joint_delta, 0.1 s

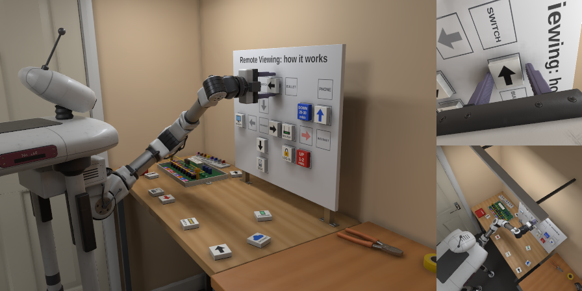R joints 1 114 55 88 152 89 -147, 727 -386 429, 96 -27 0, 0 0 100, 58. Torso joints 433. Base. Camera -317 -1136 523, 70 68 -23, 69 -72 -3

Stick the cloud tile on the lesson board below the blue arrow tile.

R502499502494502494501506 B500500500
